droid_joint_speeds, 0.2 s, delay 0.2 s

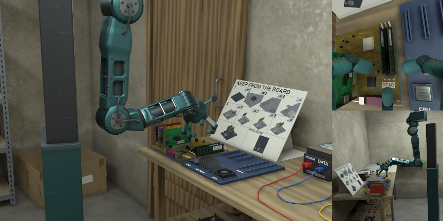R joints -13 -12 116 58 -53 107, 419 198 106, 43 40 -81, -28 -79 -54, 49, tips 0 -33 137, 28 16 137, -28 16 137. Torso joints 803. Base. Camera -142 -1293 522, 26 94 -21, 96 -27 0

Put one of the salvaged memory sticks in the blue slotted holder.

[-0.39, -0.10, -0.13, 0.32, 1.05, -0.17, 0.67, 0.000, 0.000, 0.000, 0.000, 0.000, 0.000, 0.000, 0.000, 0.000, 0.000, 0.000, 0.000, 0.00]
